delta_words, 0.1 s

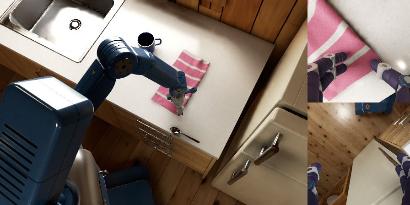R 193 985 -32, 0 100 0, -26 0 96, 126, tips 0 -75 146, 12 74 147, -12 74 147. L 23 1295 492, 0 100 0, 23 0 -97, 40, tips 0 29 145, 12 -28 146, -12 -28 147. Camera 1316, -6 93 36, 100 6 0

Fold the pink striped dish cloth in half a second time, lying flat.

R right 0 tipaway 0 L down 2 open 1t500500500i500499500m500500499
